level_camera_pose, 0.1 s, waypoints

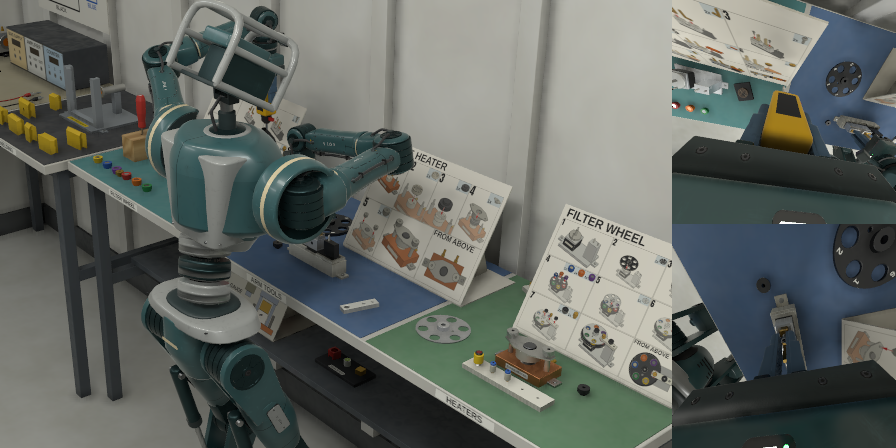R -75 1087 2413, -2 100 -1, 77 2 64, 8. L -179 875 2736, 1 100 0, 65 -1 -76, 42. Base. Camera 1193, 0 42 91, 100 -1 0
R481772853498600499577502564008 L455719934501600500565499424042 B500500500

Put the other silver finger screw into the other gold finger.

R481772853498600499577502564000 L455719934500600501565501424032
